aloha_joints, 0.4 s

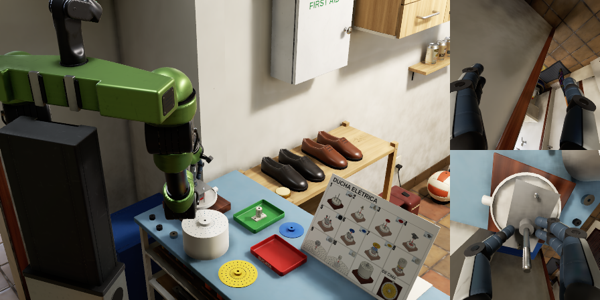R joints -22 20 86 -19 -70 -151, 621 -42 1005, 0 0 -100, -99 12 0, 33, tips 0 -25 145, 12 24 146, -12 24 146. L joints 41 36 77 -30 -114 -46, 532 686 1112, 33 34 -88, -94 6 -33, 126, tips 0 75 145, 12 -74 147, -12 -74 147. Torso joints 772. Base. Camera -994 -765 2129, 82 30 -49, 34 -94 -2
[0.715, 0.636, 1.338, -0.523, -1.988, -0.804, 1.00, 0.000, 0.075, 0.145, 0.012, -0.074, 0.147, -0.012, -0.074, 0.147, -0.376, 0.345, 1.500, -0.327, -1.222, -2.633, 0.26, 0.000, -0.025, 0.145, 0.012, 0.024, 0.146, -0.012, 0.024, 0.146, 0.772, 0.000, 0.000, 0.000]

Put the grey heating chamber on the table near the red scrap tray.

[0.715, 0.637, 1.336, -0.524, -1.987, -0.803, 1.00, 0.000, 0.075, 0.145, 0.012, -0.074, 0.147, -0.012, -0.074, 0.147, -0.377, 0.342, 1.483, -0.330, -1.203, -2.626, 0.26, 0.000, -0.025, 0.145, 0.012, 0.025, 0.146, -0.012, 0.025, 0.146, 0.771, 0.000, 0.000, 0.000]
